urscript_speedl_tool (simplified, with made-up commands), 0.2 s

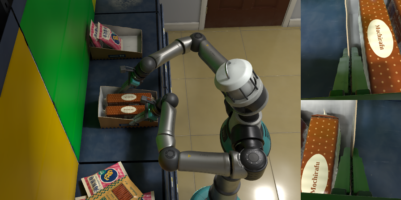R -183 1386 1046, -59 80 -1, -2 0 100, 3. L -124 1395 878, -74 67 -1, -2 0 100, 2. Camera 2643, -2 81 58, 100 3 0

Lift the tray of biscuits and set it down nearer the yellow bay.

right: speedl(in_tool([0.000, 0.003, 0.001, 0.00, 0.00, 0.00]), a=5)
right: rq_move(200)
left: speedl(in_tool([0.000, -0.006, 0.002, 0.00, 0.00, 0.00]), a=5)
left: rq_move(200)
